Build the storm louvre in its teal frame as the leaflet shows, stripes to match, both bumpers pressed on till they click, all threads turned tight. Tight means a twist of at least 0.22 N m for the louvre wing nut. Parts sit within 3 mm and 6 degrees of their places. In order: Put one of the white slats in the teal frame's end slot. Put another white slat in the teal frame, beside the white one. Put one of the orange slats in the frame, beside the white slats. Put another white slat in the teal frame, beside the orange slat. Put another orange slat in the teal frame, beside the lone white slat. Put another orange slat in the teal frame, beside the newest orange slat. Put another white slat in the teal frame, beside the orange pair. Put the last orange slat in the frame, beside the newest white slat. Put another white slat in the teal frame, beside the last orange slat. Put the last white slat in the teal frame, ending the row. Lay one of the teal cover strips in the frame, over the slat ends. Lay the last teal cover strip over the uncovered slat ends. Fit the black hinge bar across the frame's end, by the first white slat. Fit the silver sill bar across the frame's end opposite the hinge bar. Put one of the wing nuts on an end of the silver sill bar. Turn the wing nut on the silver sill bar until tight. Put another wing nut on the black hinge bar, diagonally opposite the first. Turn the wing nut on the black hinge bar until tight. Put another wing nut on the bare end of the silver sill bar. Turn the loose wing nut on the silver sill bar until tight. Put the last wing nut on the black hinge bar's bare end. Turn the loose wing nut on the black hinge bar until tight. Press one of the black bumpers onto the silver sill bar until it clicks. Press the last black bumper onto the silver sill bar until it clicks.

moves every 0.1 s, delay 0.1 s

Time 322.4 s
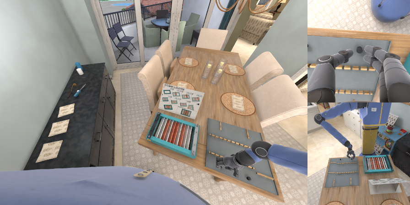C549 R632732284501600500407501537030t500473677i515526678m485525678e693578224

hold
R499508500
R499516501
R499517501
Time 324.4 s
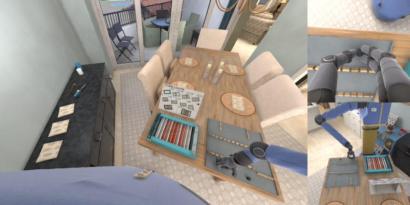C549 R632734285501600500407500537010t500483676i515516678m485515678e692581226

R490462517
R485463526
R481472536
R478484542e492496547
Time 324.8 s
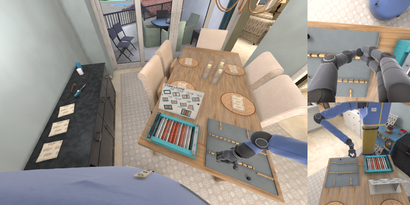C549 R627718294500600501407500537010t500483676i515516678m485515678e693574229

R476494545e489498554
R475498546
R475500546499500500500
R475500545
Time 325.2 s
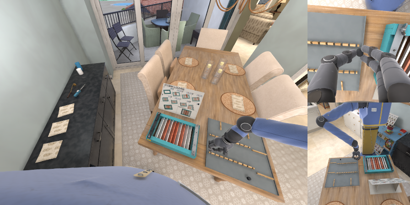C549 R618716313500600500407501537010t500483676i515516678m485515678e689574250

R475500545
R475500546e481501544
R475500546
R476500545
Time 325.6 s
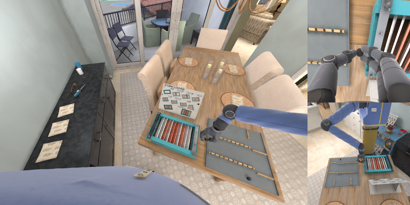C549 R608716332500600499407501537010t500483676i515516678m485515678e680576271

R478501540
R481502533
R487508521
R493512511
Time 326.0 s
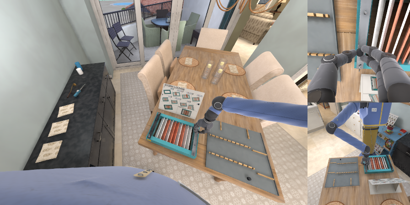C549 R600716348500600499407501537010t500483676i515516678m485515678e672578286

R498509503
Re500497501
hold
hold
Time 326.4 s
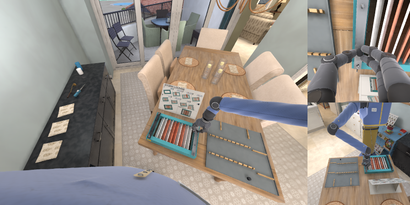C549 R599719350500600499407501537010t500483676i515516678m485515678e669580289

R498501499
hold
R499501499i500494498m500496499
hold
R499501499
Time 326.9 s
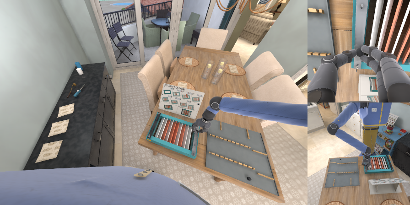C549 R599720350500600499407501537010t500483676i515516678m485515678e669580290

hold
hold
hold
R499500499
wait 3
R500503500500501500500
R501505501
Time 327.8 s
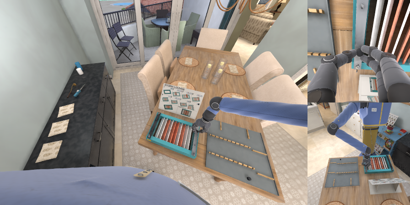C549 R599720350500600499407501537010t500483676i515516678m485515678e669580289

R501505501
R500503500
R499502500
hold
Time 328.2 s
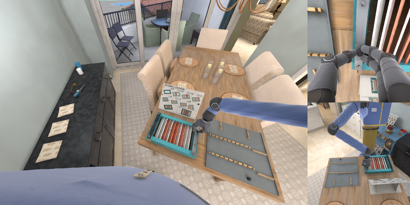C549 R600722350500600499407501537010t500483676i515516678m485515678e669581289

R498501500
hold
R498501499
hold
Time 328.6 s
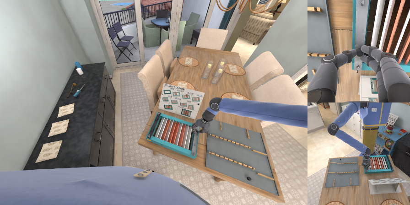C549 R599722351500600499407501537010t500483676i515516678m485515678e669581290

hold
R499500499
R500501499
hold
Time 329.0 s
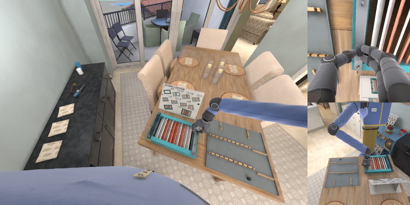C549 R599722350500600499407501537010t500483676i515516678m485515678e669581289

R499502500
R498503500
hold
hold
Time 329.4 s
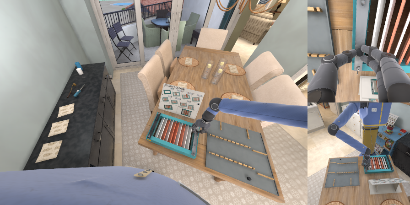C549 R599723350500600499407501537010t500483676i515516678m485515678e669582289

hold
hold
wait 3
R499502500t500511496i500491497m500493498
R499505500t500517492i500486494m500488495
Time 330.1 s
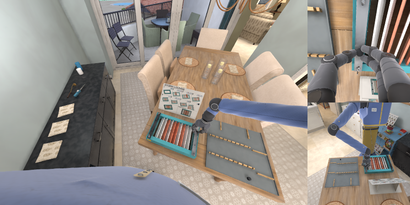C549 R599723350500600499407501537010t500483676i515515678m485515678e668582290

R498507500t500519491i500484493m500487494
R498506500
R498507500m500489496
R499507500t500519492
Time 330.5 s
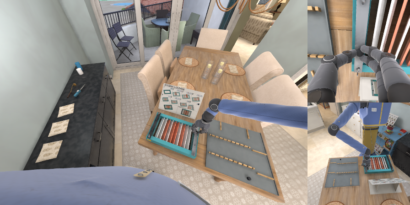C549 R600725351500600499407501537007t500484676i515514677m485513677e668583290

R499507500
hold
Ri500486495m500486495
hold
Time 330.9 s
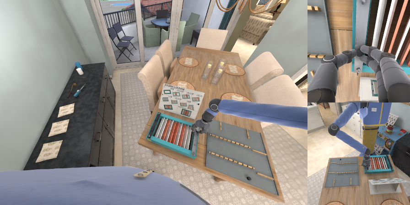C549 R600725351500600499407500537007t500483676i515514677m485512677e668583290

hold
R498503500
R498499500
R498497501
R498496500
R498496500
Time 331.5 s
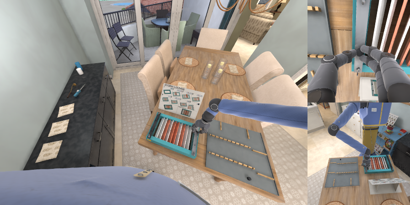C549 R599724350500600499407501537007t500483676i515514678m485512678e668583289

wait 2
R498498501t500510496i500493497m500493497
R498500501t500500499i500499500m500499500
Rt500499500i500502500m500502500
R499498500t500498500i500503500m500503500
R499491500t500498500i500504500m500504500
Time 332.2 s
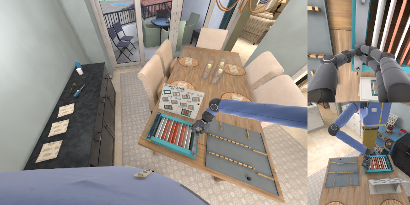C549 R599724350500600499407501537011t500481677i515515678m485513678e668583290

R500482499t500493500i500508500m500510500
R502479496t500493500i500509500m500510500e508483494
R506480491m500508500
R514488482i500503500
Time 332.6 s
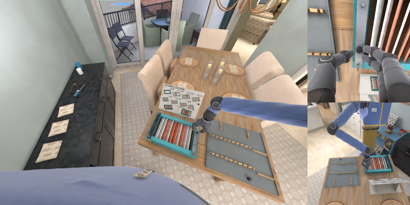C549 R600718350500600500407500537025t500475677i515522678m485522678e670579288

R523496472
R530500466
R533501463e524492457
R532501462e522491457
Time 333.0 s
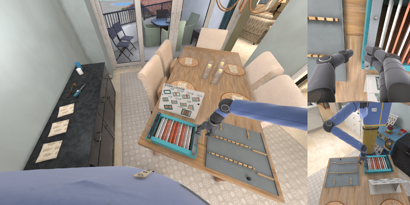C549 R609715340500600500407501537030t500473677i515525678m485525678e678576276

R532501462e521493454
R532501462e520493452
R532501462e518492451
R533501462e516494449
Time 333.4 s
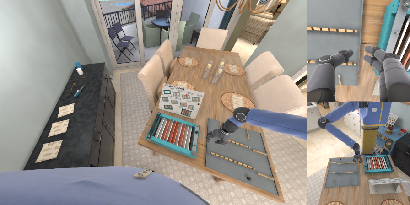C549 R623715324500600499407500537030t500473677i515525678m485525678e687573257

R533501462e514492450
R532501462
R532501462
R533501462
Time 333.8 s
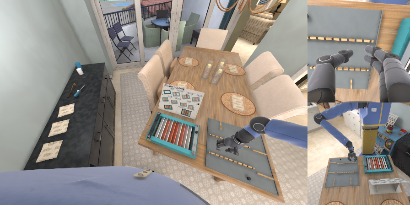C549 R638715308500600499407500537030t500473677i515525678m485525678e692570237

R533501462
R532501463e504491450
R532502462e502490451
R531506463e500494453
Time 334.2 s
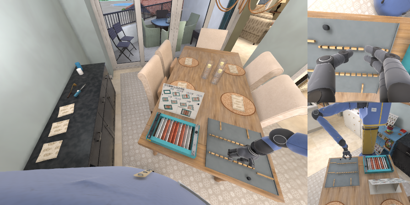C549 R652715292500600499407500537030t500473677i515525678m485525678e695568215

R532511464e498497458
R530518466500500499500e498498465
R528523469e497501474
R523526472e498502480
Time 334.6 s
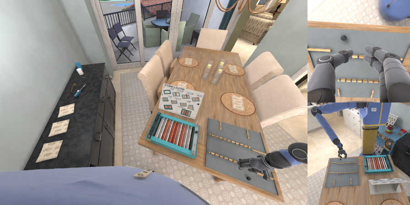C549 R666720277500600499407500537030t500473677i515525678m485525678e694566198

R518524478e499501487
R513519484
R509513488
R504507494
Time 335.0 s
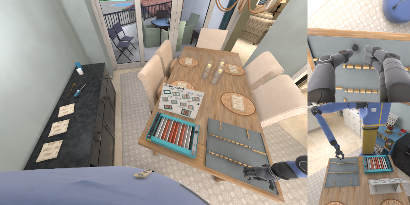C549 R674730267500600499407501537030t500473677i515525678m485525678e693567193

hold
hold
hold
R499500499
hold
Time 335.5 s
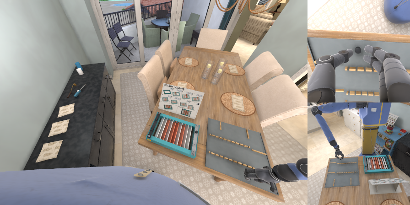C549 R676732266501600499407501537030t500473677i515525678m485525678e693568193

hold
hold
R501507500
R504515501501499500500
R503516501
